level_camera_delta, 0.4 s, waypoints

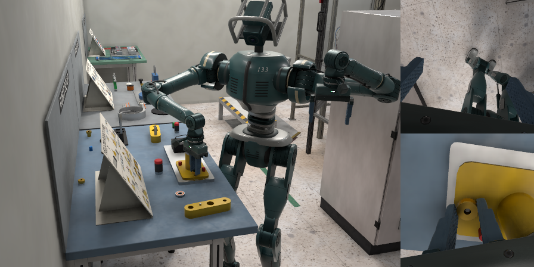R -18 710 1468, 0 100 0, -57 0 82, 26. L 448 439 1312, 0 100 0, -98 0 19, 110. Base. Camera 1608, 0 35 94, 100 0 0

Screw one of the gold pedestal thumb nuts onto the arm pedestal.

R501501500500598500474 L500500500 B500500500
